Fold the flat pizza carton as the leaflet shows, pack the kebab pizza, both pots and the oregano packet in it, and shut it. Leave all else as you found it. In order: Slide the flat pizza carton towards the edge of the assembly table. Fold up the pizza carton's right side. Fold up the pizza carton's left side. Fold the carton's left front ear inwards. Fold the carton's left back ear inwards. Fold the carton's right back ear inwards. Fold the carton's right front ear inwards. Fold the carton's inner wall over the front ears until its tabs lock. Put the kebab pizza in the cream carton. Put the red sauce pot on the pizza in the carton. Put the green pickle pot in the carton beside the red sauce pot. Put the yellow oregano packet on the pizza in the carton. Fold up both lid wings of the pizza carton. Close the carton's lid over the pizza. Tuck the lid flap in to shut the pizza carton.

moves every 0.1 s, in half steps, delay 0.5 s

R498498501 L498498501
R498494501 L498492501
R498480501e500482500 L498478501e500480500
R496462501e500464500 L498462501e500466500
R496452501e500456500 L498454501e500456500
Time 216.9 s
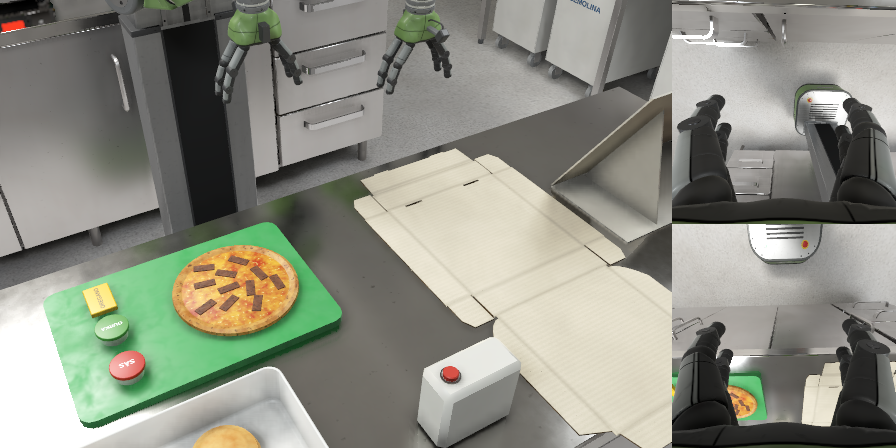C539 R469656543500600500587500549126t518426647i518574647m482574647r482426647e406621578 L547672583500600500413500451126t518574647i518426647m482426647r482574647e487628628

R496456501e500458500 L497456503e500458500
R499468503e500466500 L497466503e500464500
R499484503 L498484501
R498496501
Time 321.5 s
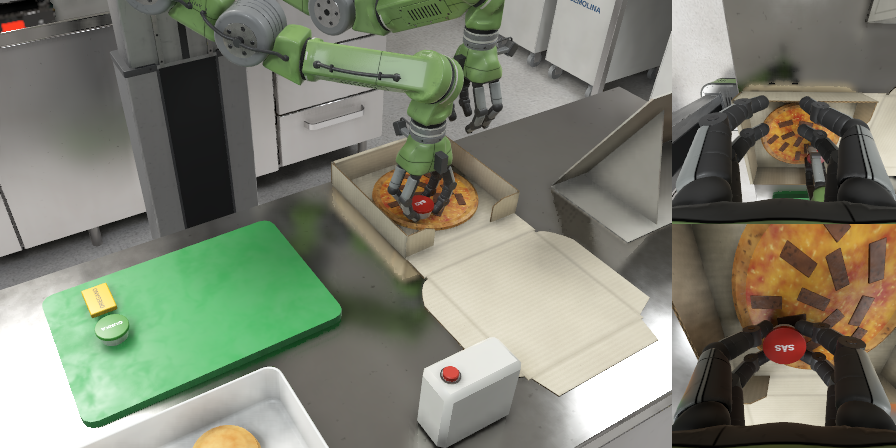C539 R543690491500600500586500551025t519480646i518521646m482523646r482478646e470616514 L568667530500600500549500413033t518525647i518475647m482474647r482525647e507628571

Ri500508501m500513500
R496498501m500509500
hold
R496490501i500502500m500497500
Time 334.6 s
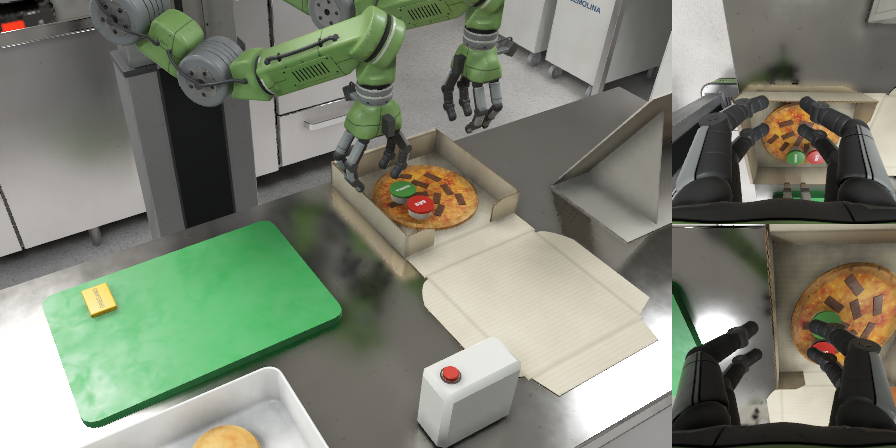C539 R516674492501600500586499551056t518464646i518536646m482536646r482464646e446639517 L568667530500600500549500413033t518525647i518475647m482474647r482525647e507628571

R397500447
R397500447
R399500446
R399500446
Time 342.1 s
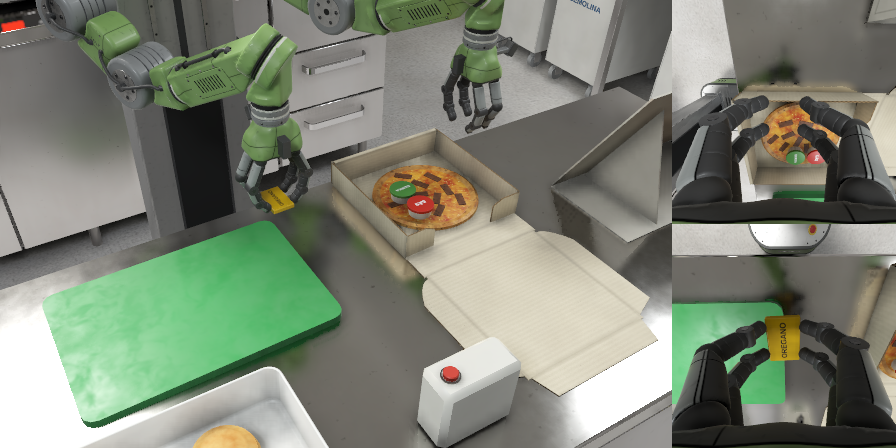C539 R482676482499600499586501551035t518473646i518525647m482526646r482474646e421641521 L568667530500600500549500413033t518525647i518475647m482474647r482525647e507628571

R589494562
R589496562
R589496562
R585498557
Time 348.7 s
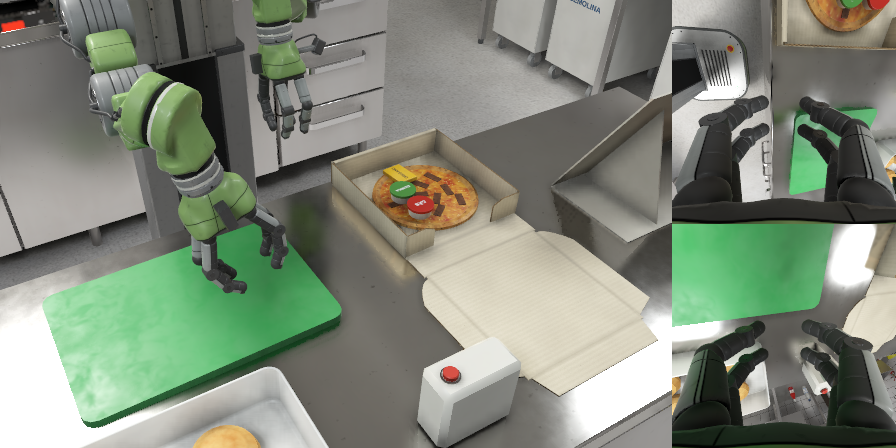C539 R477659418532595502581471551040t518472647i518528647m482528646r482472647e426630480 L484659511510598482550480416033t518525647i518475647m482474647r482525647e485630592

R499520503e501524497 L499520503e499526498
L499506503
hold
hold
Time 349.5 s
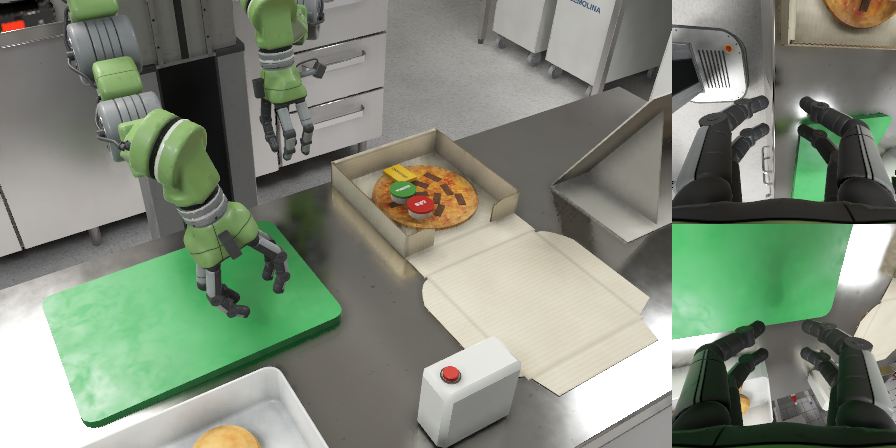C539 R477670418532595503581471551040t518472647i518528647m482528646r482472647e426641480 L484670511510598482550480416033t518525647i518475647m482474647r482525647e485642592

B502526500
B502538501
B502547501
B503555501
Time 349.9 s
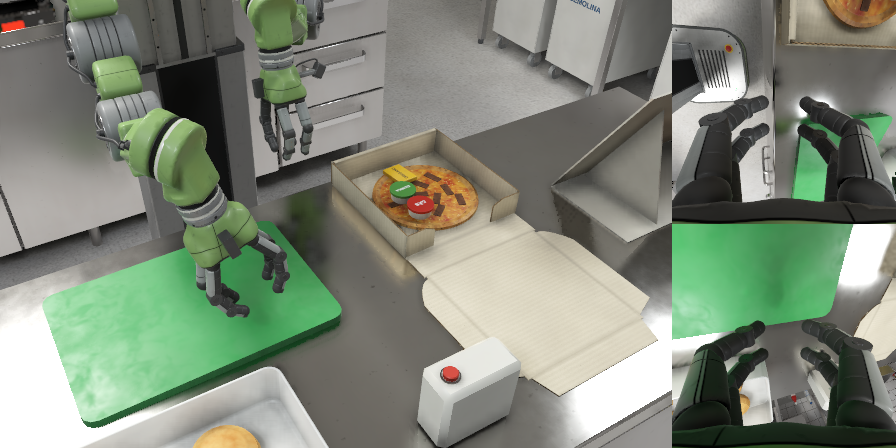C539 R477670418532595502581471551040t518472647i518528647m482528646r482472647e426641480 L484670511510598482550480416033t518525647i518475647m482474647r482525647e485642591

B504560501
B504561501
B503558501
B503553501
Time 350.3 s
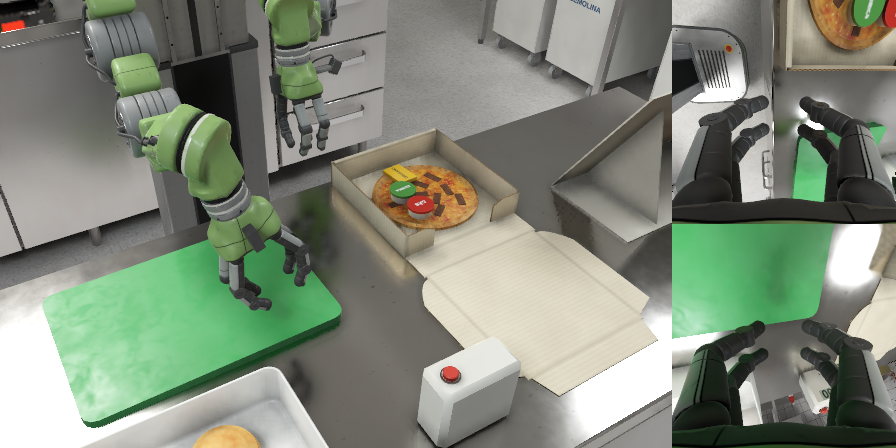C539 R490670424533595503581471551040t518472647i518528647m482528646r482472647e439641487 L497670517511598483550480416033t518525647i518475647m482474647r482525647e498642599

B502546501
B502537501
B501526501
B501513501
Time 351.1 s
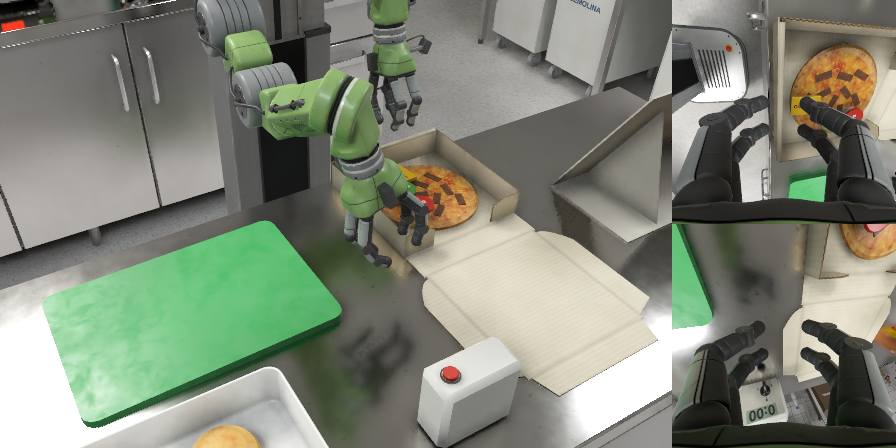C539 R530670444532595502581471551040t518472647i518528647m482528646r482472647e477641505 L536670537510598482550480416033t518525647i518475647m482474647r482525647e535642617

hold
R506510504509500501500e502498499 L510526503508500506500e497512484
R504522499518500502500e503480478 L508552499517500511500e496520472
R500530494522500503500 L505558496519500512500
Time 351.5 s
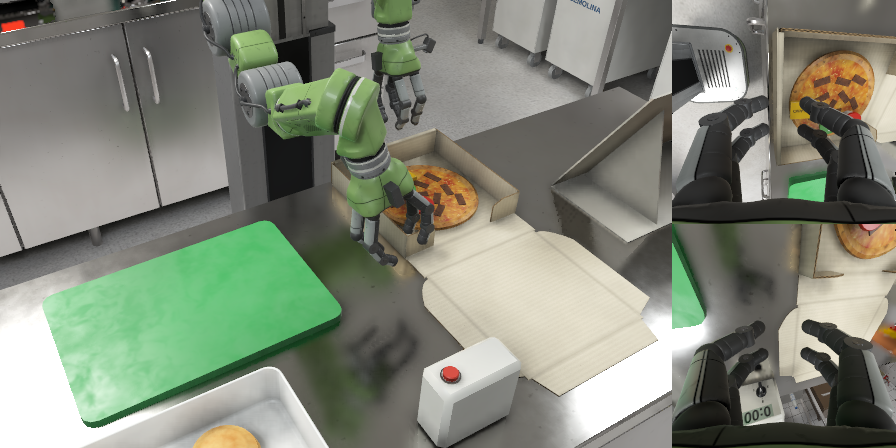C539 R529670443533595503581471551040t518472647i518528647m482528646r482472647e478641506 L535670536511598483550480416033t518525647i518475647m482474647r482525647e536642617

R500526494520500502500 L501550496516500509500
R497518499511500501500e502486487 L499542498513500508500e499514479
Re498492494 L499532503511502507500
R499496504500500500500 L499518504
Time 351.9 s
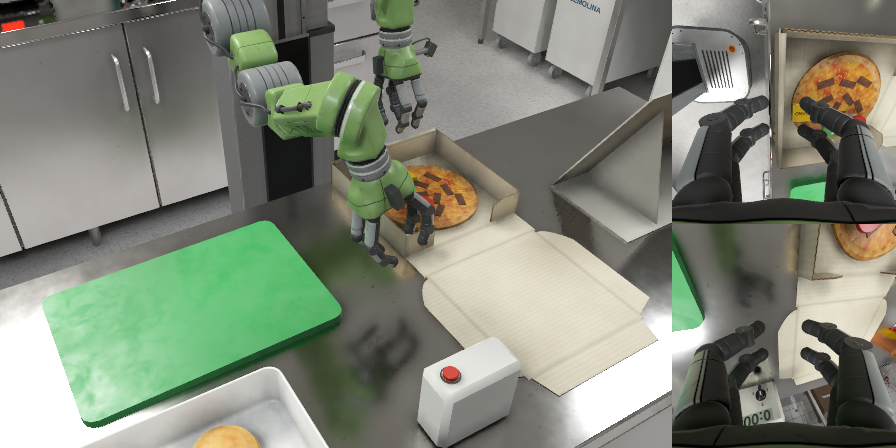C539 R530672444532595507581469550040t518472647i518528647m482528646r482472647e478641505 L537674537508599486551484415033t518525647i518475647m482474647r482525647e536643617

hold
hold
Lt500496500i500503500m500503500r500497500
Lt500494500i500506500m500505500r500495500
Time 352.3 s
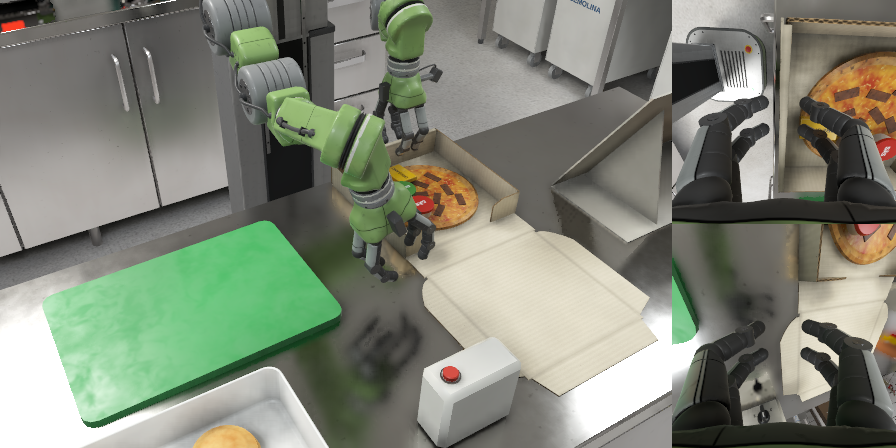C539 R530677443531594518581465546040t518472647i518528647m482528646r482472647e479636500 L537685536500600499551499414033t518525647i518475647m482474647r482525647e535646611

Lt500494500m500505500r500495500
Lt500494500i500506500m500505500r500495500
Lt500494500i500506500m500505500r500495500
Lt500494500i500506500m500505500r500495500
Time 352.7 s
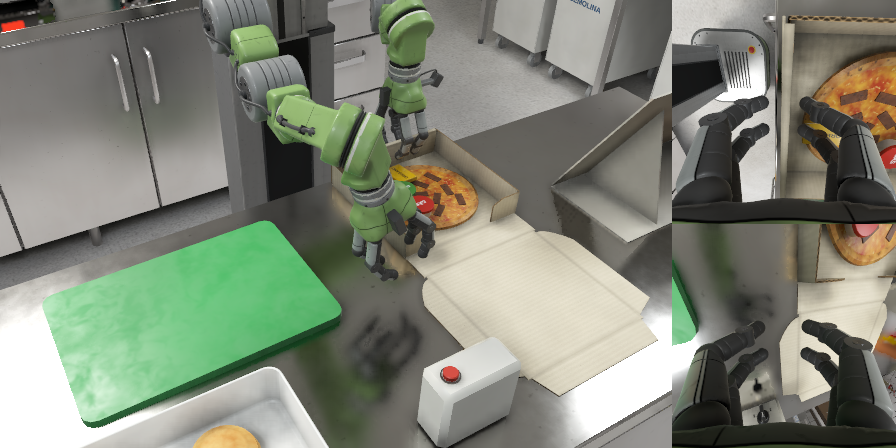C539 R531677443531594518581465546040t518472647i518528647m482528646r482472647e479636500 L537686537500600500551500414033t518524647i518475647m482475647r482525647e535646610

Lt500494500i500506500m500505500r500495500
Lt500497500i500506500m500505500r500495500
Lt500500499i500506500m500505500r500495500
Li500506500m500505500r500495500
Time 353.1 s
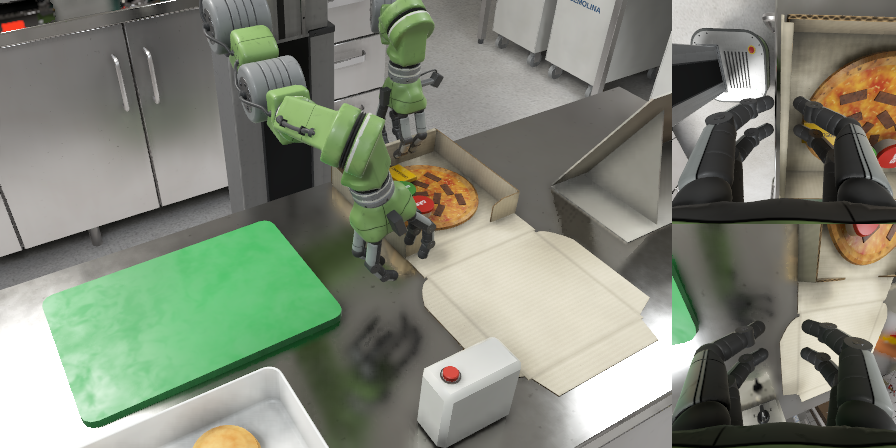C539 R530677443531594518581465546040t518472647i518528647m482528646r482472647e479636500 L537686536500600500551500414016t518515647i518483647m482481647r482518647e535646610

Li500501499m500505500r500498500
Lm500506500r500500499
Lt500490496i500517492m500514493r500484493
Lt500479490i500531483m500527484r500470484
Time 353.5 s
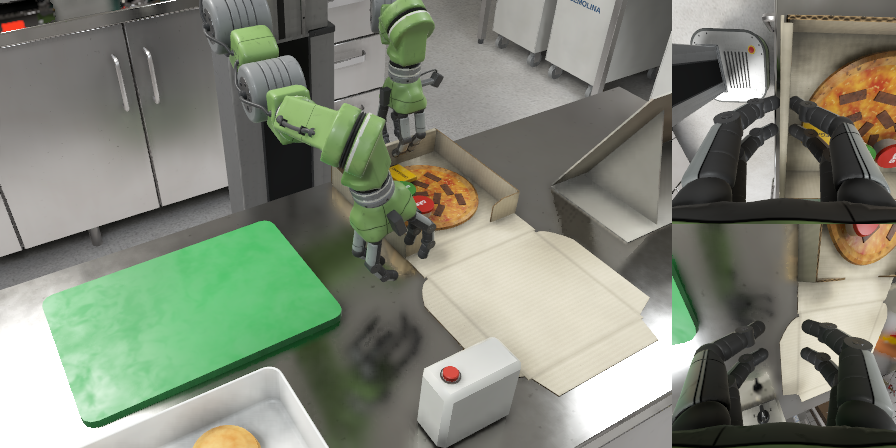C539 R530677443531594518581465546040t518472647i518528647m482528646r482472647e479636500 L537686536500600500551500414008t518512647i518489647m482487647r482513647e535646610

L501500502t500472484i500539474m500536474r500460474
hold
Lt500475485r500462475
L499500503
hold
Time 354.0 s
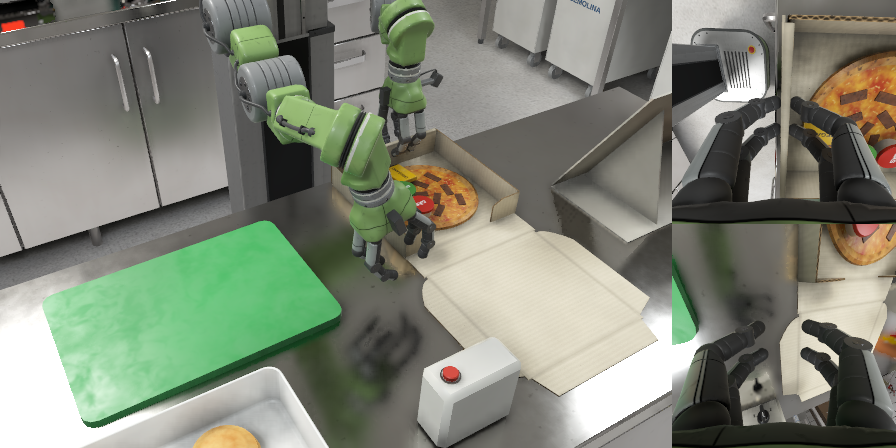C539 R530677443531594518581465546040t518472647i518528647m482528646r482472647e479636500 L537686537500600500551500414006t518512646i518490647m482491647r482512647e535646610

hold
hold
L501502502
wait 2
L497502503
L481502513
L464502525500504500500
L456502532500506500500
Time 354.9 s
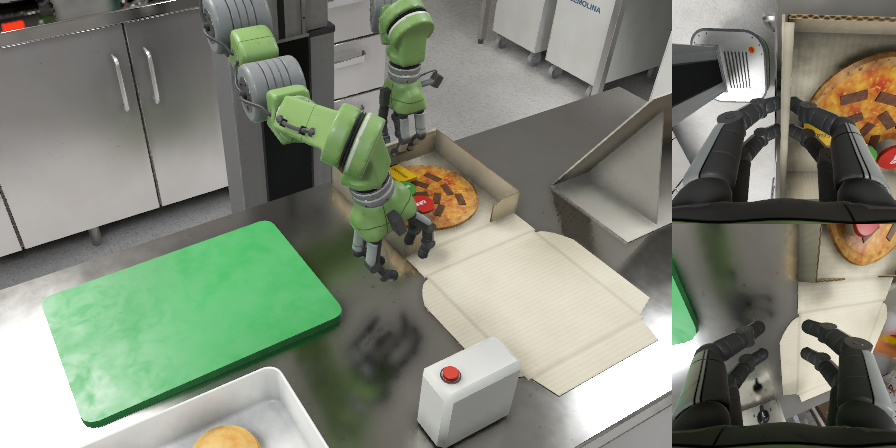C539 R530677443531594518581465546040t518472647i518528647m482528646r482472647e479636500 L537686536500600500551500414003t518510645i518492646m482492646r482510646e535647610

L456502532500506500500
L457502530501506502500
L464502523
L477502514
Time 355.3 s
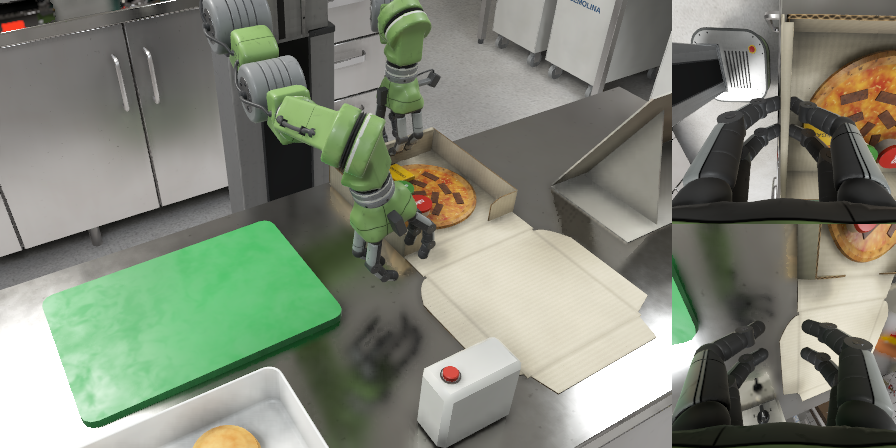C539 R531677443531594518581465546040t518472647i518528647m482528646r482472647e479636500 L534686538500600500550500413003t519510645i518491646m482492646r482511646e535646613

L490502508500502500500
hold
hold
hold
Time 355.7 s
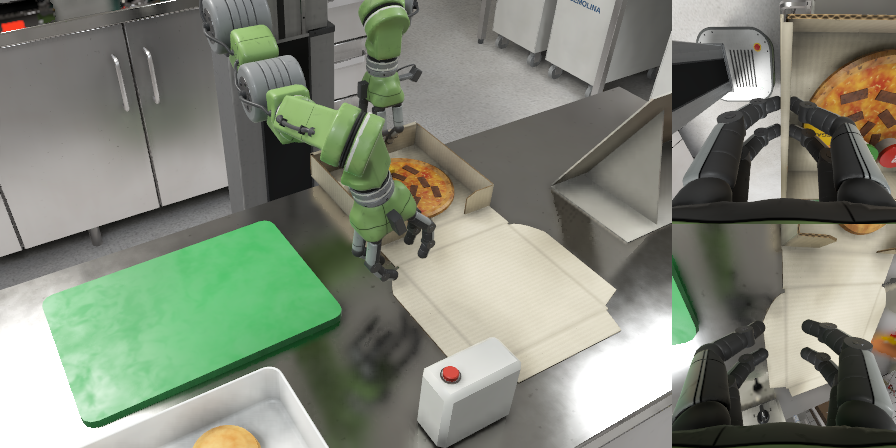C539 R530677443531594518581465546040t518472647i518528647m482528646r482472647e479636500 L525686544500600500547500412003t519510645i518492646m482492646r482511646e536646617

hold
R496498501 Li500537476
hold
R498500501
hold
R499498503
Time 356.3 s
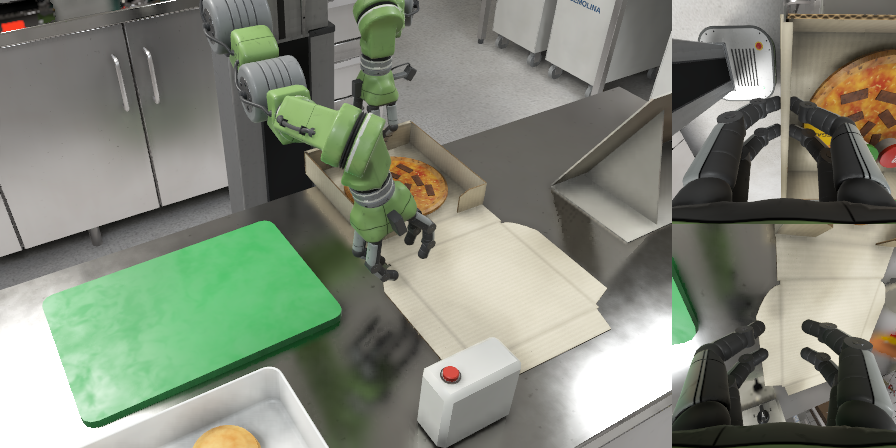C539 R531677443531594518581465546040t518472647i518528647m482528646r482472647e479636500 L524686544500600499547500412003t519510645i518491646m482492646r482511646e536645618

hold
L498504505
L496508506495502498500
R496510501504502499500 L496512508490502495500
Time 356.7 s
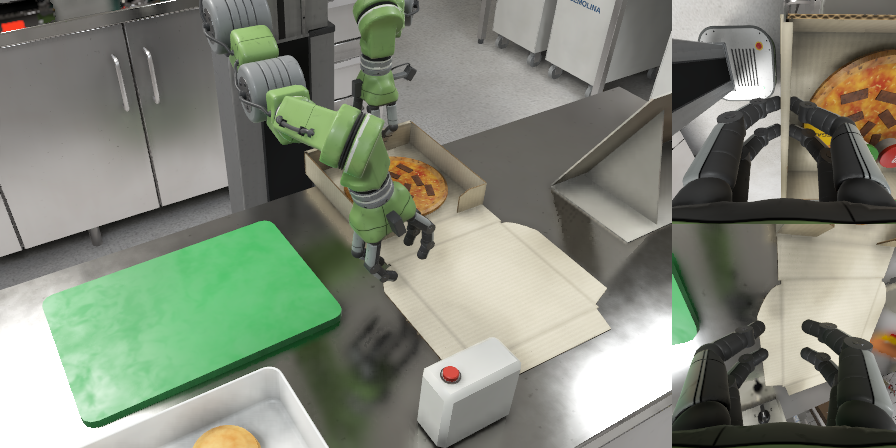C539 R530677443531594518581465546040t518472647i518528647m482528646r482472647e479636500 L524686544500600500547500412003t519510645i518491646m482492646r482511646e536645618

R493532498510504499500 L494516508490500495500
R492546494511504501500 L496518508492500494500
R495546498506502500500 L496518508492502494500
R498540501502500499500 L498518505492502496500
R501534502
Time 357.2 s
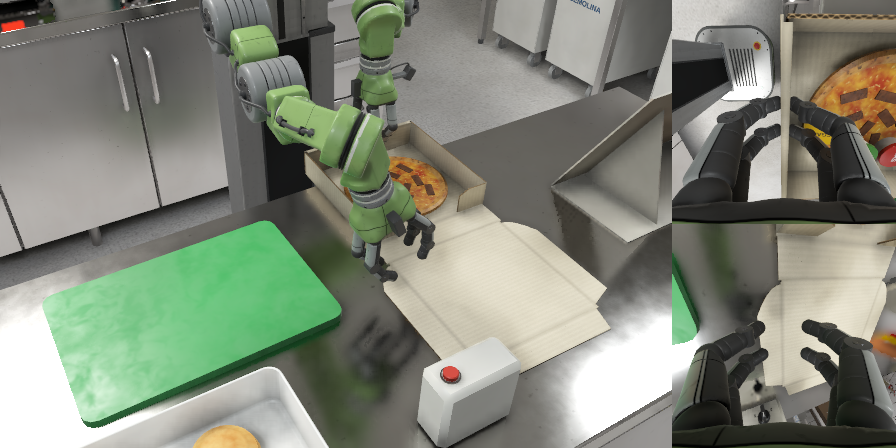C539 R530677443531593518581464546040t518472647i518528647m482528646r482472647e479636500 L524687545501600497547497412003t519510645i518491646m482492646r482511646e537646619

R508522504 L499512503i500539474r500463476
R518510509
R524502513
R527500516
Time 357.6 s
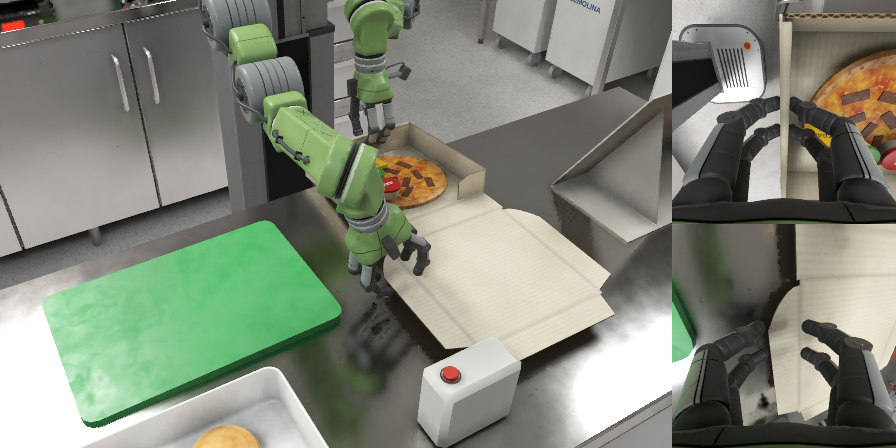C539 R529686443532592523582461542040t518472647i518528647m482528646r482472647e478635498 L524688546505599490546488412003t519510645i518491646m482492646r482510646e538649623

R520498514495500498500 L501512502505500502500
R510498509490500495500 L502506499510500505500
R501498510487500492500t500502499 L501500497515502507500
R499496509484500491500r500502499 L503496497516502509500
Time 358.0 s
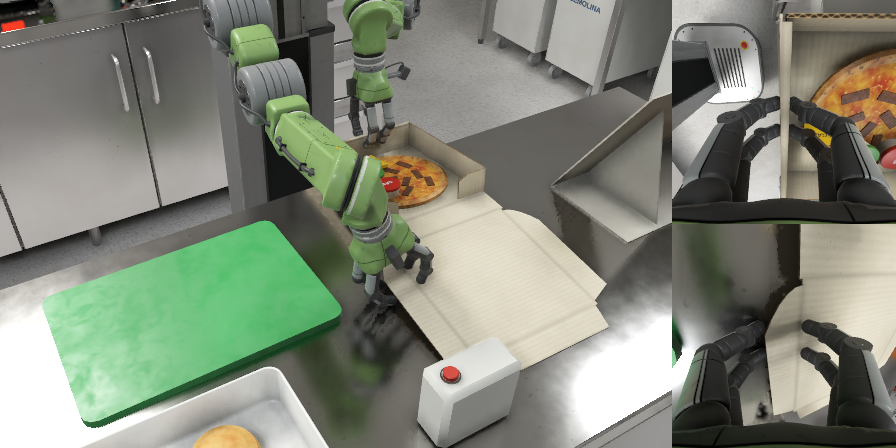C539 R532690444532592523582461542040t518472647i518528647m482528646r482472647e479636499 L524688546506599488546487412003t519510645i518491646m482492646r482511646e538650624

R498494507484500491500t500503499i500501500 L503494497511502507500t500487494i500522489m500519490r500479490
R498494507485500493500r500501500 L502496499505502502500t500501500i500501500m500501500r500499500
R498496505487500494500t500504499i500495499m500495499r500504499 L501496502i500499500m500499500r500501500
R499496504t500507499i500489498m500490498r500510498 Lt500501500r500501500
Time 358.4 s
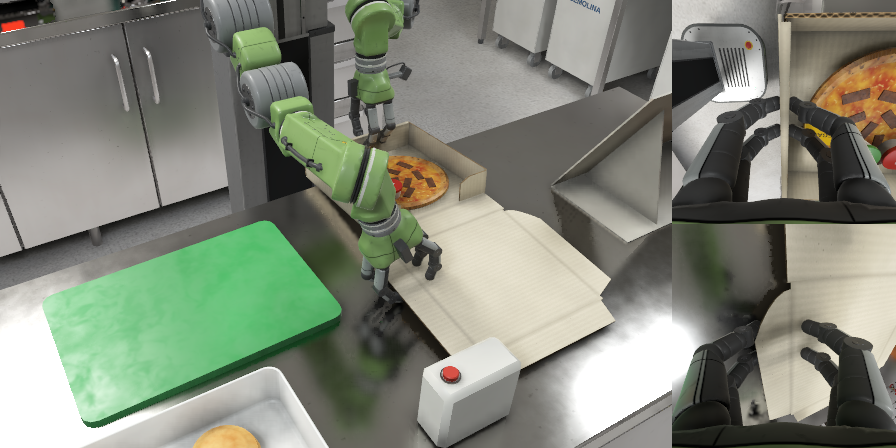C539 R535690446534592518581461545041t518470647i518528646m482528646r482471647e479642503 L524687545503600494547494412003t519510645i518491646m482492646r482511646e537648621

Rt500509498i500485496m500486496r500514496 Lt500501499i500499499m500499499r500501499
Rt500505499i500492498m500492498r500508498 L499496503t500502499i500499499m500498499r500501499
Ri500500501m500499501r500502501 L499488503492500496500t500510501i500489500m500489500r500508500
Rt500501500i500504502m500503502r500499501 L497472503479500488500t500515501i500483499m500484500r500516500
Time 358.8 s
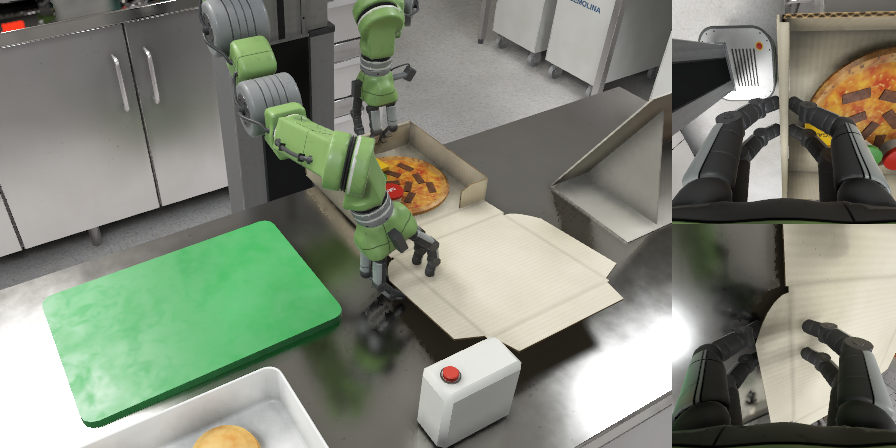C539 R534690446539592509579462549041t518471646i518528647m482528646r482472646e477647508 L524687544500600500547500412006t519511646i518489647m482490646r482512647e536646618

Ri500501501r500501500e502496499 L498460505471500483500t500512501i500486500m500486501r500513500e514522529
Rr500501500 L499452504466500482500i500493500r500507500
Rt500501500i500501500m500502501 L510456499472494486500
Rr500500501 L523470486481484494500
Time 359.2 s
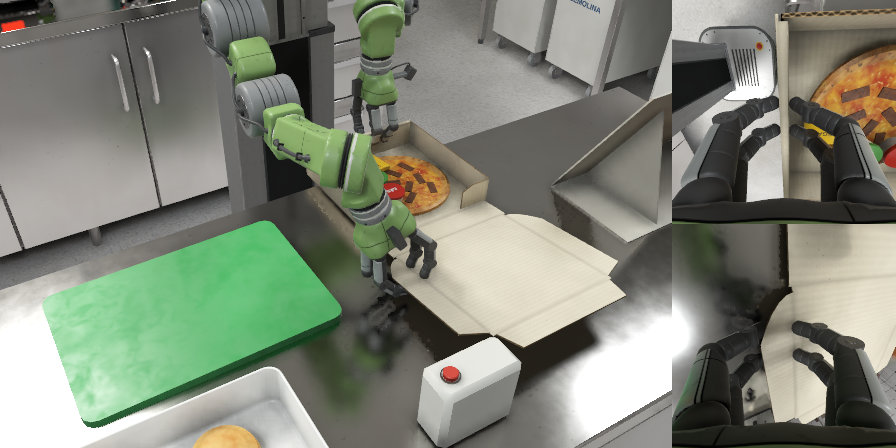C539 R535689446540591507578461549023t518477645i518517644m482518644r482480645e476649509 L524686545500600499546499411011t519514645i518487646m482488646r482515646e536645618

Rt500500501i500502501m500502501 L533482474488474502500
L539490467492466507500
Rr500501499 L543494466494464508500
Ri500501500 L545496465495464510500
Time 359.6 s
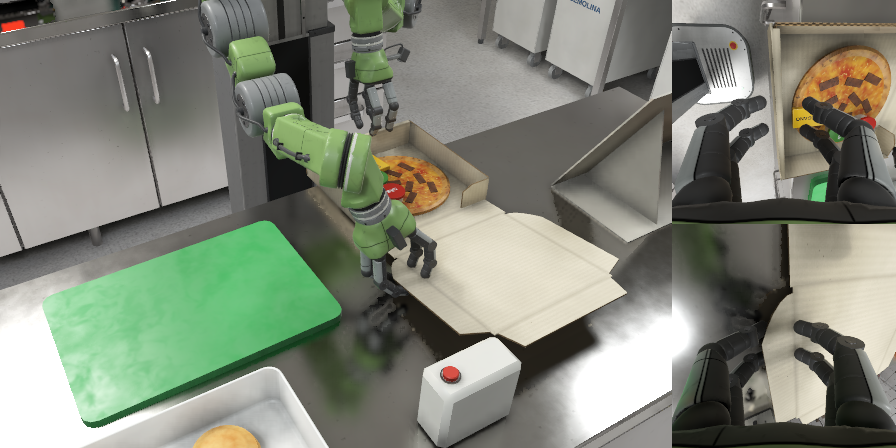C539 R534689446540591507578461549026t518477646i518519645m482520645r482478646e476648509 L524677544511597478545475414039t519528646i518472646m482473647r482528646e539649624

Rr500500499 L547496465493464511500
L547494465493464509500
L547494465493464509500
L547494465493464509500
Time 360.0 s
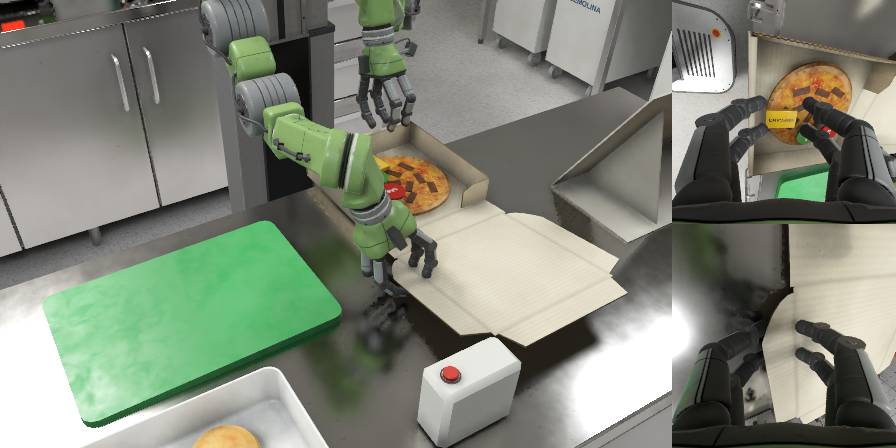C539 R535689446540591507578461549029t518476647i518521646m482522646r482477647e476648509 L532674538515595473562470428039t519528646i518472646m482473647r482528646e538650623

Rt500500499 L547496465494464508500
L546496463494464508500
L548496460493464511500
L549498460494466513500
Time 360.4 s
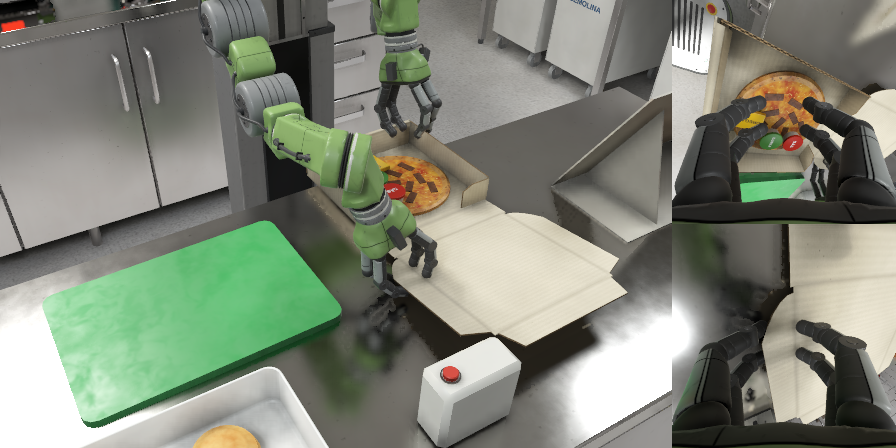C539 R535689446540591507578462549029t518476647i518521646m482522646r482476646e476648509 L543673529514595473583474451039t519528646i518472646m482473647r482528646e535649614

L552502454498470518500
L558504448499472522500
L561506445498474526500
L563506442498474526500e542484432
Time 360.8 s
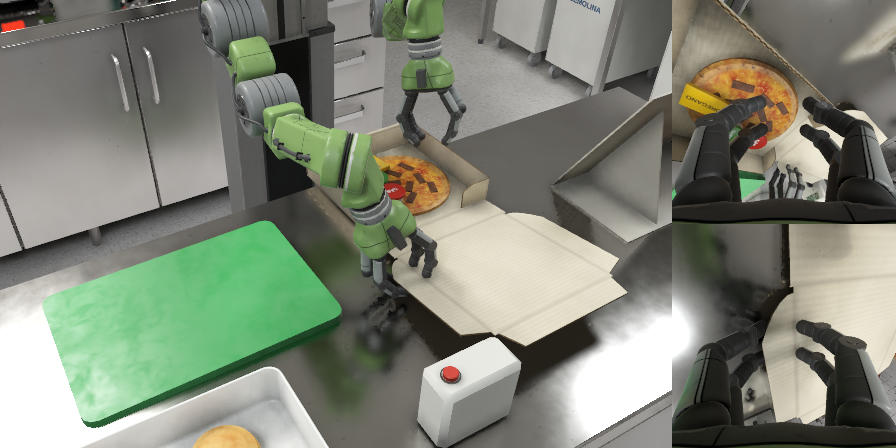C539 R535689446540591507578462549030t518476646i518521646m482522646r482476646e476648509 L552672522514595473594478472039t519528646i518472646m482473647r482528646e536648608

L563506442498474526500e549482432
L563508442498474526500e551480434
L561508443498474526500e552476437
L561508443498474526500e555474439
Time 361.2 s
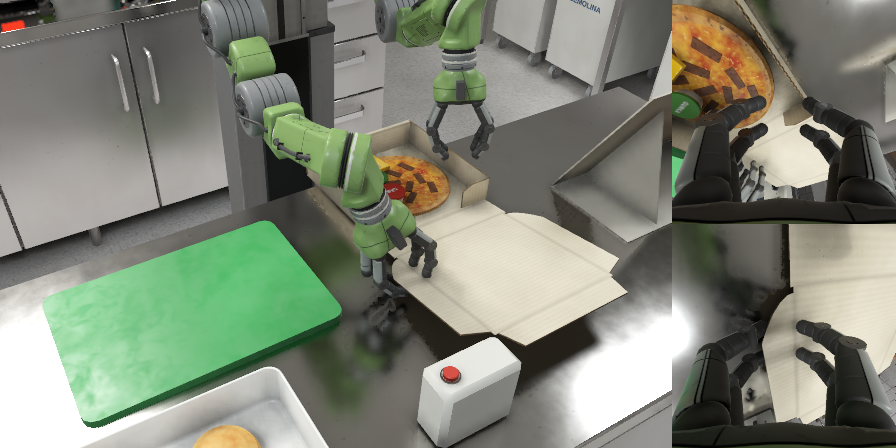C539 R535689446540591507578462549030t518476646i518521646m482522646r482476646e476648509 L564673511506597475600492494039t519528646i518472646m482473647r482528646e539645596

L561508443499474528500e557470440
L561510443499474528500e560468441
L558508448498474524500e560468447
Re503498497 L550506455498478520500e554472454
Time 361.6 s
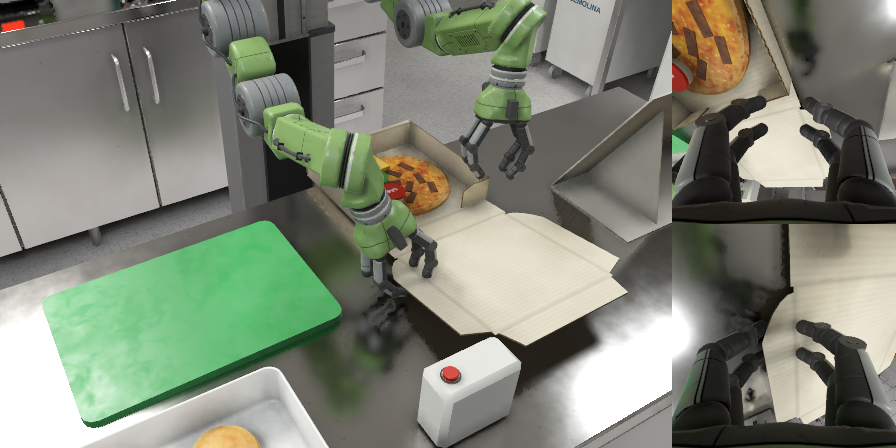C539 R535689446540591507578462549030t518476646i518521646m482522646r482476646e476648510 L577675498492596475598512513039t519528646i518472646m482473647r482528646e549640582

L534502469499484515500
L514500485
hold
L497498503
